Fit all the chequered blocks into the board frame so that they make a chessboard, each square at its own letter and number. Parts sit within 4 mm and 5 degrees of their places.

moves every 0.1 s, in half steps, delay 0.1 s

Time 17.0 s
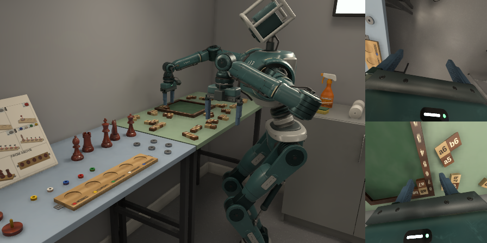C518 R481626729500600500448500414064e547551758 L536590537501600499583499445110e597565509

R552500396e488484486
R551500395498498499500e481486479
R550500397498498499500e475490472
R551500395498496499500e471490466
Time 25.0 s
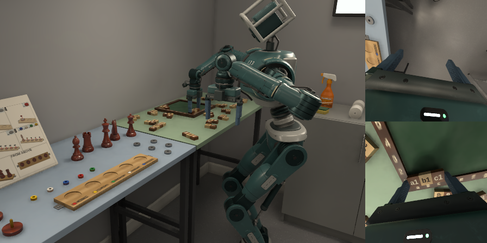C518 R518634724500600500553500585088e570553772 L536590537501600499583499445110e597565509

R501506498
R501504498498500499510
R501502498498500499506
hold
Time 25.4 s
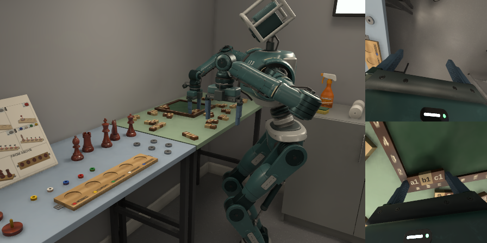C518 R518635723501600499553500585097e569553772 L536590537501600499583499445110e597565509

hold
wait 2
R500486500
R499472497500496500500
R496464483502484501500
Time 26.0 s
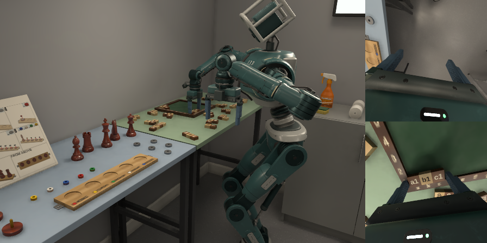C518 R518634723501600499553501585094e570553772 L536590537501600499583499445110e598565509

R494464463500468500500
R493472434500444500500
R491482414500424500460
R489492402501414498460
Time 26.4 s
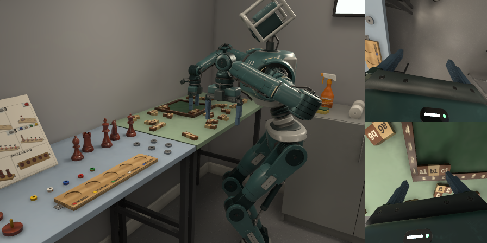C518 R517627715500600499531501595094e565550770 L536590537501600499583499445110e597565509

R486498399500412500460e417484439
R487500397499412502460e420488432
R489500398500412500500e426492428
R488500399500412500500e433500426
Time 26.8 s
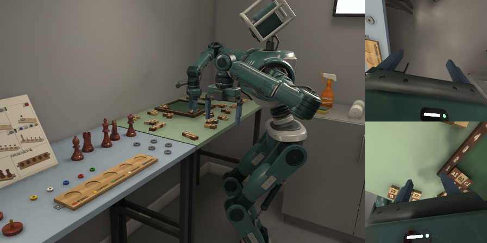C518 R515626693500600500465500594066e547547757 L536590537501600499583499445110e598565509

R486500399498410499500e438500420
R486500399498412499500
R487500397499410502500
R487500397499410502500
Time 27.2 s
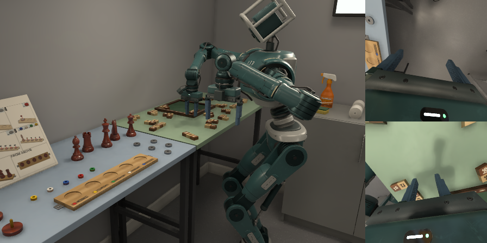C518 R512626671501600500414501551044e533547739 L536590537501600499583499445110e597565509

R486500399498410499500
R486504399498410499500
R488506399499412502500
R490508409499420502500e484512415
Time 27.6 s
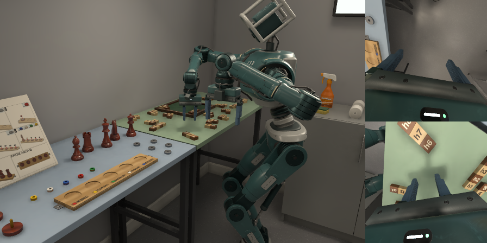C518 R509626648501600500401501486044e525550719 L536590537501600499583499445110e597565509

R491508424500434500500
R492508447500454500500
R495506470499474502500
R498506488497488501500
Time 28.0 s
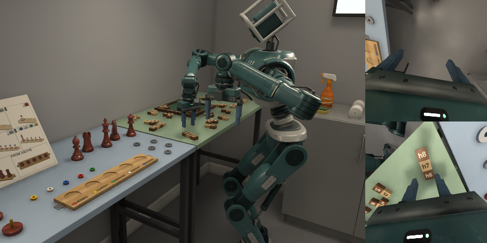C518 R507628632500600500420501441044e522553703 L536590537501600499583499445110e598565509

R499506497
hold
R499502502
hold
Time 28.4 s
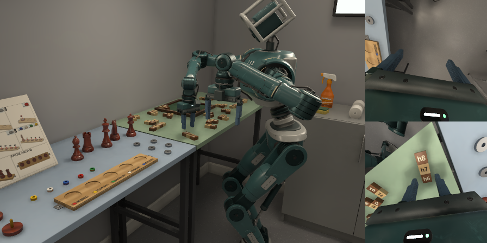C518 R507629630500600499423500436044e522554702 L536590537501600499583499445110e598565509

R500500500
R500502500
R500508500
R502516501502500501500
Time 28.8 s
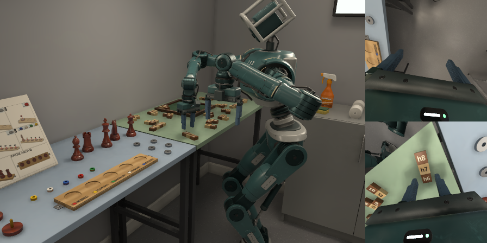C518 R507629630500600499423499436044e522554702 L536590537501600499583499445110e598565509

R502522501
R502528501
R502528501501500498500
R500524500
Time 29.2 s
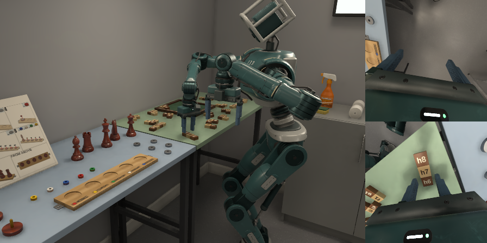C518 R508634631500600500423500436044e522557701 L536590537501600499583499445110e598565509

R500516500
R500510500
hold
hold
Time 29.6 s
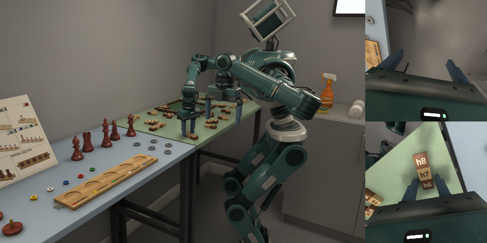C518 R508638631501600500423501436044e522559701 L536590537501600499583499445110e598565509

R500500500500500500474
hold
hold
hold
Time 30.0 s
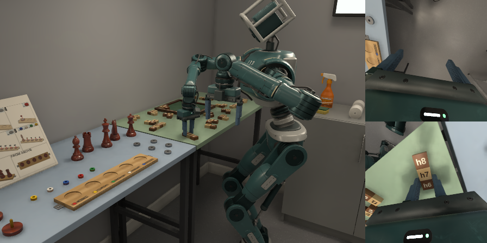C518 R508638630501600500423501436029e522559701 L536590537501600499583499445110e598565509

hold
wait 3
R500490500
R501478503500502500500
R500468522500512500500
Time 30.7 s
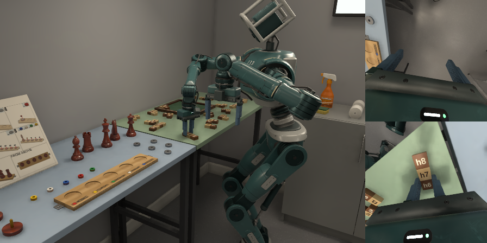C518 R508637631501600500423501436028e522559701 L536590537501600499583499445110e598565509

R500464546500524500500
R500462578500542500500
R500468604500554500500
R500478619500562500500
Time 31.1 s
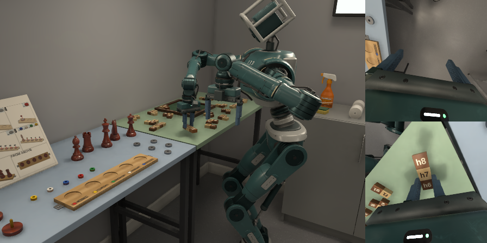C518 R508629640500600500413500452028e523553711 L536590537501600500583499445110e598565509

R501488622500564500500e537480609
R501494626501566498500e546482606
R502498624501566498500e553488600
R500500624501566498500e560494595
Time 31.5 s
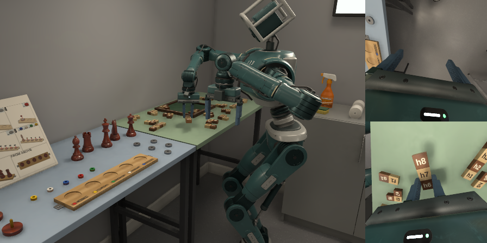C518 R507626667500600500400500498028e531549735 L536590537501600500583499445110e598565509

R499500621500564500500
R500502624500566500500
R501500626503566499500
R500500624503564499500
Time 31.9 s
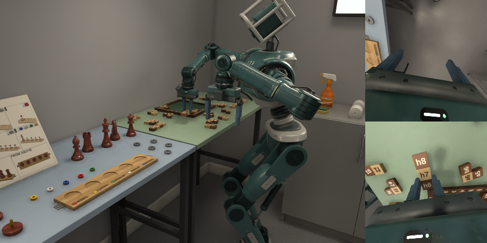C518 R507626694500600499412501547028e546549755 L536590537501600500583499445110e597565509

R498500623500566500500
R501500622500564500500e572506545
R501500622502564501500
R499500621502564501500
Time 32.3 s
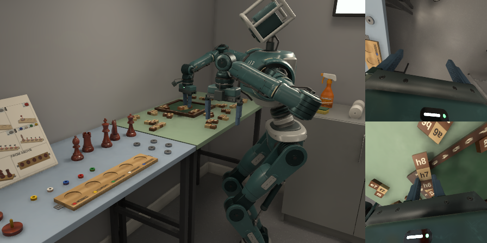C518 R507626721501600499445501583028e563551768 L536590537501600500583499445110e597565509

R498500623500564500500
R499500626501566498500
R499500626503566499500
R500502624502564501500
